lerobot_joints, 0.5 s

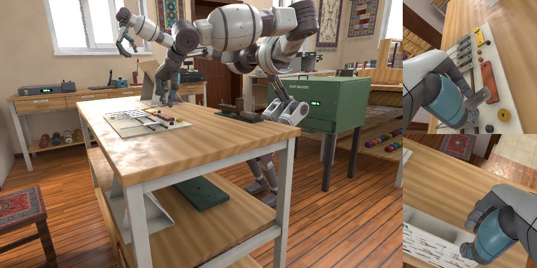R joints 141 40 -74 51 -86 108 -164, 853 -382 1149, -52 19 -83, 86 11 -50, 30, tips 21 33 153, 30 83 154, 6 83 154. L joints -32 125 60 73 135 -58 -69, 872 425 910, 15 7 -99, -37 93 1, 9, tips 21 -38 153, 23 -77 155, 9 -56 79. Torso joints 279. Camera 1109 1272 1034, -39 -88 -29, -91 42 -4
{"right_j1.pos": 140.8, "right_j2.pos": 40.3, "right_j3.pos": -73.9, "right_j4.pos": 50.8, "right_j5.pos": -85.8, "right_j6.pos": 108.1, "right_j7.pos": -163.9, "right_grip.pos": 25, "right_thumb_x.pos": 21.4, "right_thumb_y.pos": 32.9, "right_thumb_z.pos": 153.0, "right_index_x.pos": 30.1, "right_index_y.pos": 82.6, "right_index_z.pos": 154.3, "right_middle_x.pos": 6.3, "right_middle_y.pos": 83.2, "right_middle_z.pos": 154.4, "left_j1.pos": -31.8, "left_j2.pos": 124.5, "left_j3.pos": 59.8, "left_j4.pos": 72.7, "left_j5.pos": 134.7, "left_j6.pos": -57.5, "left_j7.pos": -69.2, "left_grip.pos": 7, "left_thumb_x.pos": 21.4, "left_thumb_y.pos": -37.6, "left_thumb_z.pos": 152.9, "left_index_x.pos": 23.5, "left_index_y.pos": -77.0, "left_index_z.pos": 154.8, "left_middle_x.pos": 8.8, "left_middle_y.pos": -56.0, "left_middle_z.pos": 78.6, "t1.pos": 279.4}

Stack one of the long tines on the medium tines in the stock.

{"right_j1.pos": 140.8, "right_j2.pos": 40.3, "right_j3.pos": -73.9, "right_j4.pos": 50.8, "right_j5.pos": -85.8, "right_j6.pos": 108.1, "right_j7.pos": -163.9, "right_grip.pos": 25, "right_thumb_x.pos": 21.4, "right_thumb_y.pos": 32.7, "right_thumb_z.pos": 153.0, "right_index_x.pos": 30.0, "right_index_y.pos": 82.7, "right_index_z.pos": 154.3, "right_middle_x.pos": 6.3, "right_middle_y.pos": 83.3, "right_middle_z.pos": 154.3, "left_j1.pos": -9.8, "left_j2.pos": 108.5, "left_j3.pos": 45.8, "left_j4.pos": 97.9, "left_j5.pos": 108.8, "left_j6.pos": -49.6, "left_j7.pos": -26.3, "left_grip.pos": 0, "left_thumb_x.pos": 23.5, "left_thumb_y.pos": -50.7, "left_thumb_z.pos": 149.0, "left_index_x.pos": 25.5, "left_index_y.pos": -64.0, "left_index_z.pos": 150.8, "left_middle_x.pos": 8.8, "left_middle_y.pos": -56.1, "left_middle_z.pos": 79.0, "t1.pos": 279.4}
